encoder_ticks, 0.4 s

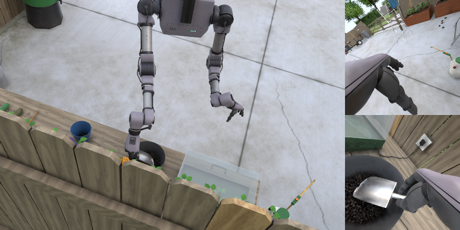R joints 36 -5 43 -11 -46 8, 668 -230 120, -4 -5 -100, 100 -2 -4, 9, tips 15 33 124, 21 58 126, 5 56 125, -12 43 56, -28 40 51. L joints -4 3 91 -32 -101 121, 329 403 104, 9 6 -99, 52 -85 0, 96, tips 15 12 123, 26 -105 124, 5 -106 125, -16 -106 122, -40 -102 103. Torso joints 711. Base. Camera 1587 -193 1596, -64 9 -77, 0 99 12
2463,1991,2542,1918,1526,2134,9,15,33,124,21,58,126,5,56,125,-12,43,56,-28,40,51,1998,2084,3084,1689,897,3427,96,15,12,123,26,-105,124,5,-106,125,-16,-106,122,-40,-102,103,711,0,0,2048

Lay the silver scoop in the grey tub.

2463,1991,2537,1917,1531,2135,11,15,32,124,21,59,126,5,57,125,-12,43,56,-28,41,51,1998,2085,3084,1690,897,3427,96,15,12,123,26,-105,124,5,-106,125,-16,-106,122,-40,-102,103,711,0,0,2048
